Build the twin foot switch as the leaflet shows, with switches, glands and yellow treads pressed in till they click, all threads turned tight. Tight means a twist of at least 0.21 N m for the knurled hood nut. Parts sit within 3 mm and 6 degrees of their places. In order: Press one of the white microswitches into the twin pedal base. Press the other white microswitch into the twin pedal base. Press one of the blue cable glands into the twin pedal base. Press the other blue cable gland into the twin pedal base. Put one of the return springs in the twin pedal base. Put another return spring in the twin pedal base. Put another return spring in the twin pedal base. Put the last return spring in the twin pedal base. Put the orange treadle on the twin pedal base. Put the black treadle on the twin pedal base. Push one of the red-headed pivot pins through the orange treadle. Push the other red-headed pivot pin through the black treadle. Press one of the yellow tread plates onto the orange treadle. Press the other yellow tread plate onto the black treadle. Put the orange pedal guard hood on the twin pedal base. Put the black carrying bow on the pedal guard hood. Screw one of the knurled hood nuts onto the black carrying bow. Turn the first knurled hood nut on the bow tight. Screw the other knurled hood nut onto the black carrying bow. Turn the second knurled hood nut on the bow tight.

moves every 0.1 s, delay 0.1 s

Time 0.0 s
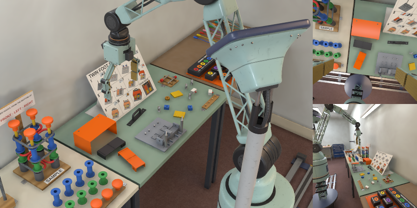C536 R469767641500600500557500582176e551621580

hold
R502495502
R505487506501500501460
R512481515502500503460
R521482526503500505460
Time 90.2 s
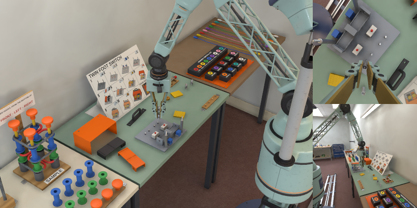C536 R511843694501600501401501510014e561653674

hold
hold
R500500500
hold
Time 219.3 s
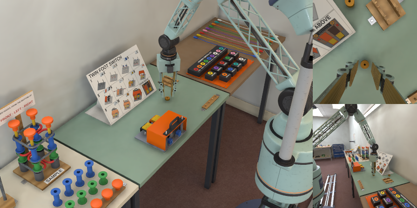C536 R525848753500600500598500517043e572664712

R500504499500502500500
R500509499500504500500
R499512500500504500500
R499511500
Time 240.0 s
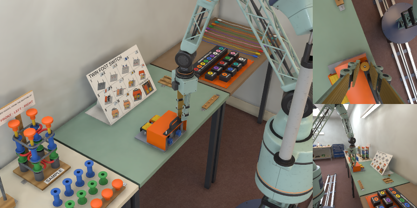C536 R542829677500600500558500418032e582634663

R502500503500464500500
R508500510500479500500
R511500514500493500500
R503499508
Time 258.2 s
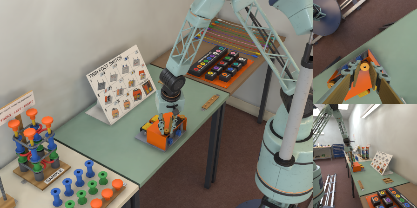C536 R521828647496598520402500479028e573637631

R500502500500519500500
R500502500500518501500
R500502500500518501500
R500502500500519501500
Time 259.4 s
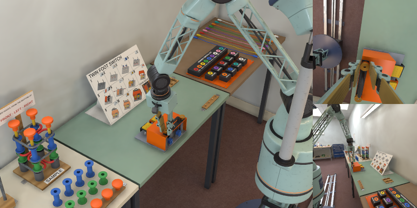C536 R520828647513598516418501557030e567642633

R501502500495501504500
R502501502491500507500
R503500503489500509500
R500500501489500508500
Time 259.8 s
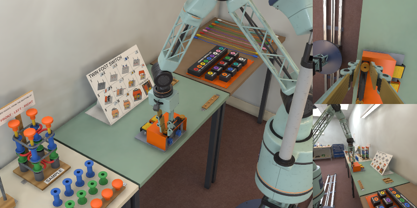C536 R521829647504600507419500558032e570639638

R494499494492500505500
R489499487
R495500490
R505501500
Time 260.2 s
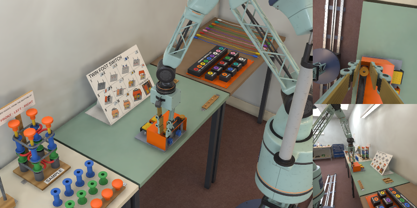C536 R518829644500600500418500558032e571639640

R514500513
R517500521
R514500520
R505500513
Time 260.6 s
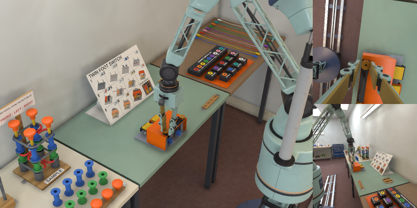C536 R523829650499600499418500558032e573637645

R495499500
R487499488
R484500479
R486500479
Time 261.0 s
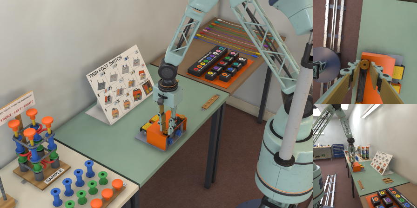C536 R520829647501600500419501558032e571639642

R495500488
R506500500
R514500513
R517500521
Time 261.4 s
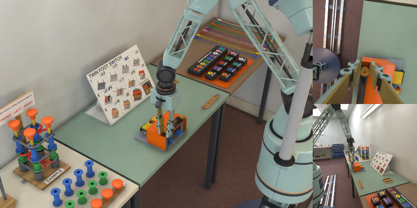C536 R520829646500600500418500558032e572638641

R514499520
R506499513
R494499500
R487500488
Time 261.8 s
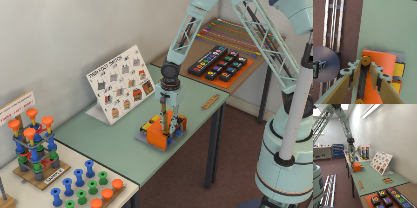C536 R523829652499600499419500558032e574637645

R484501479
R486501479
R496501488
R506500500
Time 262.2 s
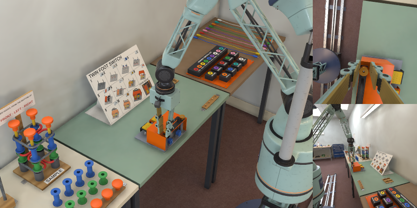C536 R518829644501600500418501558032e571639640

R514499513
R518499521
R514500520
R506500513
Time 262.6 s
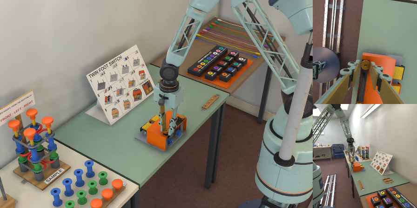C536 R523829650499600500418500558032e573638643

R494500499
R487500487
R484500480
R486500480
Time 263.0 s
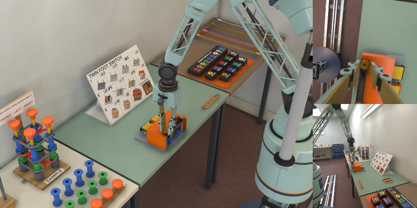C536 R520829647501600500419501558032e572639642

R495500488
R505501499
R514500513
R517500521
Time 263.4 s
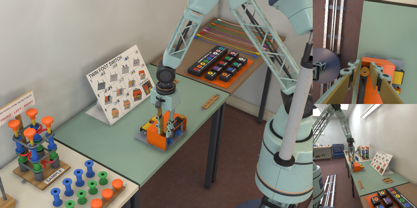C536 R520829646500600500418500558032e572638641

R514500520
R506500513
R495500500
R486500488
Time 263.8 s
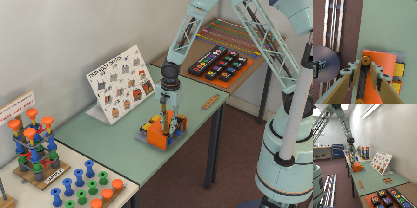C536 R523829651500600499418500558032e573638645

R483500479
R486500479
R496500488
R506500500
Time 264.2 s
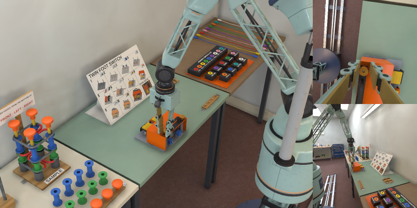C536 R518829644501600500418500558032e571639640

R514500513
R517500521
R514500520
R506500513
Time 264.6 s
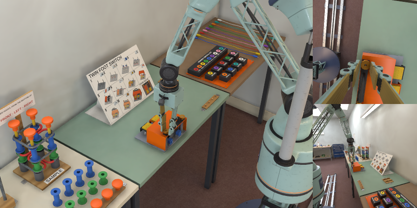C536 R523829651499600499418500558032e573637645

R494500499
R486500487
R484500480
R486500480
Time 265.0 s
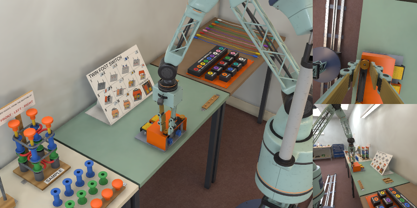C536 R520829647501600500419501558032e571639642

R495500488
R505500499
R514500513
R517500521
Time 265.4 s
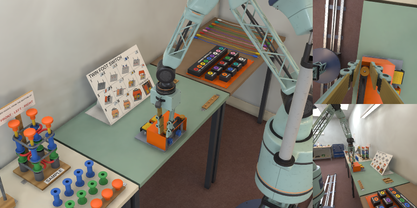C536 R520829646500600500418500558032e572638641

R514500520
R506500513
R495500499
R486500487
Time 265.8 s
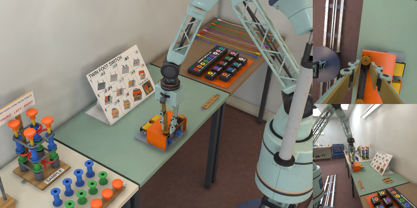C536 R523829651500600499419500558032e573638645

R484500479
R486500480
R491500487
hold
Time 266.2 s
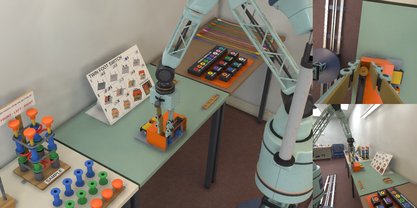C536 R517829644501600500418500558032e571639640

R500500499
hold
R501500500
R505500502
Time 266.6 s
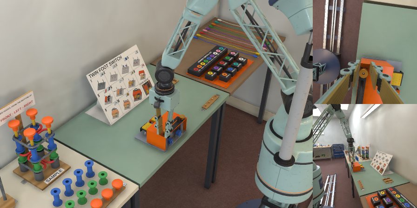C536 R518829643500600500419500558032e571639640

R509500505
R514500513
R517500521
R514500520
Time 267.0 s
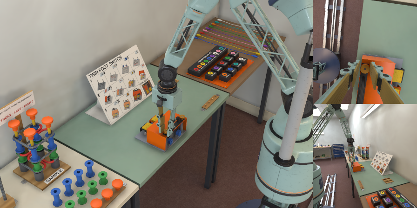C536 R522829649499600500418500558032e573638643

R506500513
R497500498
R491500486
R492500487
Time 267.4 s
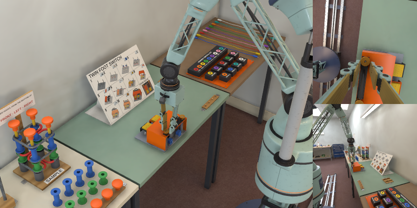C536 R522829649500600499419500558032e573638644

R496500495
hold
hold
R494500492
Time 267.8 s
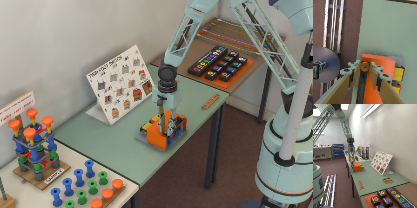C536 R521829648500600500419500558032e572638642

R489500486
R494500490
R505500501
R514500513
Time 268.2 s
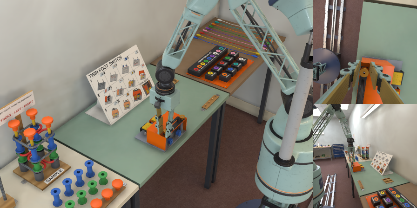C536 R519829644500600500418500558032e571639640

R517500520
R514500520
R506500513
R494500500
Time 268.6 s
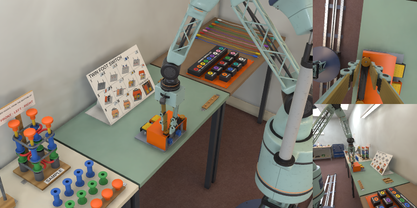C536 R524829652499600499418500558032e574637645

R486500488
R483500479
R486500479
R495500488
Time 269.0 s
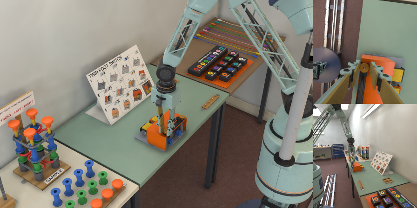C536 R519829646501600500418501558032e571639642

R506500500
R514500513
R517499521
R514500520
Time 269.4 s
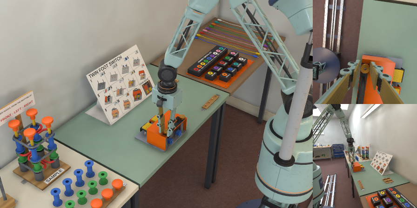C536 R521829647499600500418499558032e572638641

R505500513
R495500499
R487499487
R484500479
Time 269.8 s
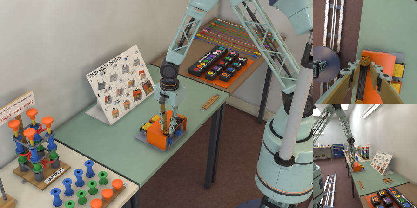C536 R521829649500600499419500558032e572638644

R486501479
R495500489
R506500500
R514500513
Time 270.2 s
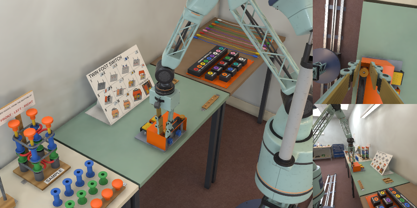C536 R518829644501600500418500558032e571639640

R516500520
R514500520
R506500513
R495500500
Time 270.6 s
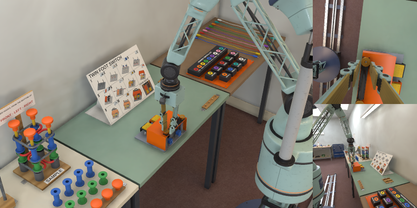C536 R524829651499600499418500558032e573637645

R486500487
R484500479
R486500479
R495500488
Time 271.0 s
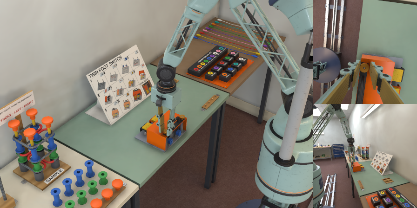C536 R519829646501600500418501558032e572639642

R505500500
R514500513
R517500521
R515500521
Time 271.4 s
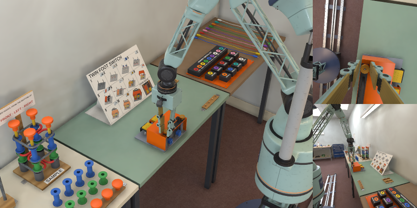C536 R521829647499600500418499558032e572638641

R507500513
R497500498
R490500487
R492500488
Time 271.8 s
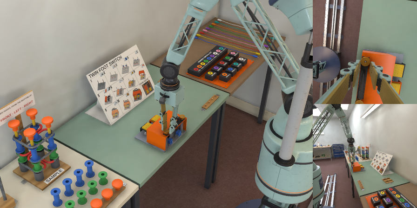C536 R522829650500600499419500558032e573638645

R497500495
hold
R500501500500500500468
hold
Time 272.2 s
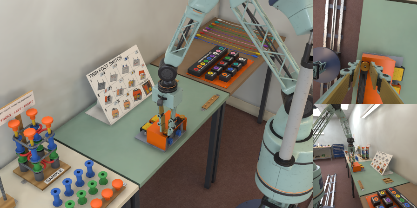C536 R521829648500600500418500558032e572638642

hold
hold
hold
hold
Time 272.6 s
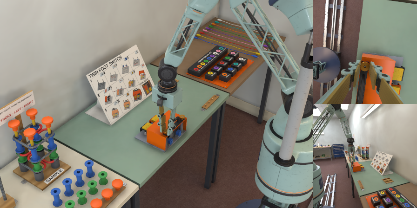C536 R521829648500600500418500558028e572638642

R500500500500503500500
R500500500500517500500
R500500500500532500500
R500499500500528500500
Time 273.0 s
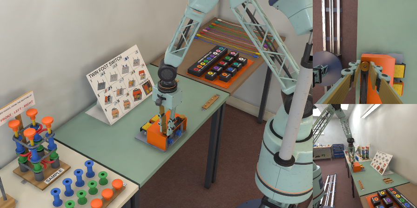C536 R521829648500600500434500575028e572638642

R500499500500514500500
hold
hold
hold
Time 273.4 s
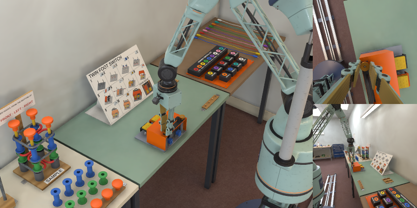C536 R521829648500600500442500582028e572638642

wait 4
R501499500500518500500
R501499500500535500500
R500499500500535500500
R500499500500519500500
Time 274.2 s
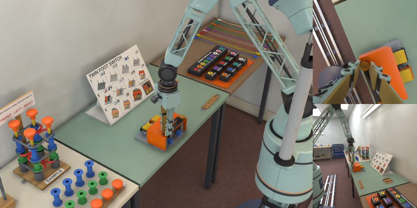C536 R521829648500600500470500595029e572638642

hold
hold
R500499500500483500510
R500499500500465500504
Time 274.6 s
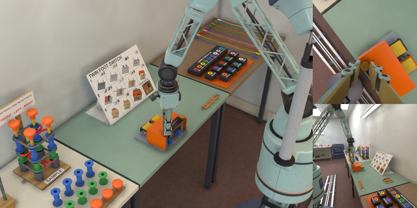C536 R521829648500600500478500597028e572638642

R500499500500457500500
R500499500500457500500
R498500497500463500500
R492500490500478500500
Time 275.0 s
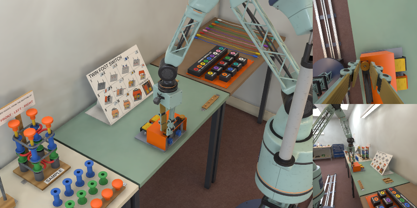C536 R521829648500600500431500572032e572638642

R490500486
R497500492
R507500503
R514500516
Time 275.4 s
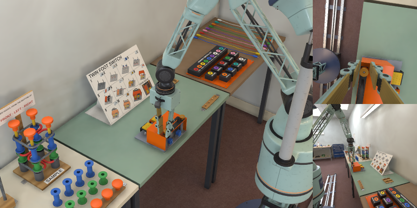C536 R519829644500600500418500557032e572638640

R516500521
R512500519
R503500511
R492500498
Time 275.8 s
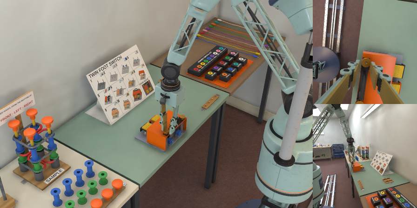C536 R524829651498600499418499557032e574637645

R486500486
R484500479
R488501480
R497500489
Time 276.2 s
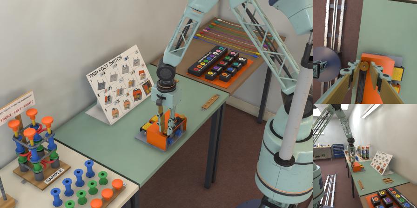C536 R520829647501600500418501557032e571639642

R508500502
R515500515
R516500521
R512500519
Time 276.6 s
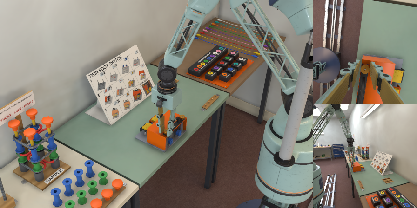C536 R522829648500600500418500557032e573637643

R504500511
R494500496
R490500486
R493500488
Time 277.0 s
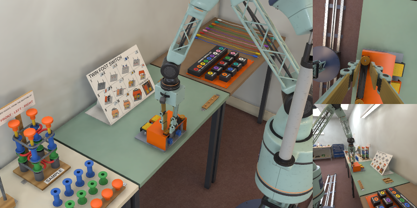C536 R522829650500600499418500558032e573638643

hold
hold
R501500500500500500468
R500500500
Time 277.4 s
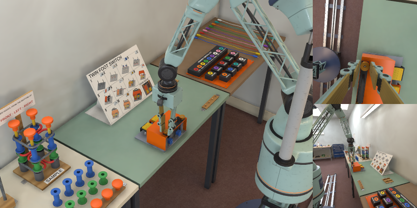C536 R521829648500600500418500558032e572638642

R500500500
hold
hold
hold
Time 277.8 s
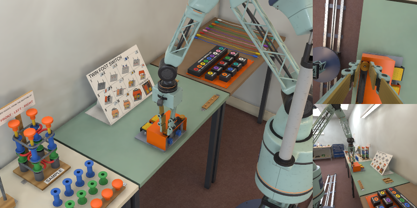C536 R521829648500600500418500558027e572638642

R500500500500505500500
R500500500500521500500
R500500500500534500500
R500500500500526500500
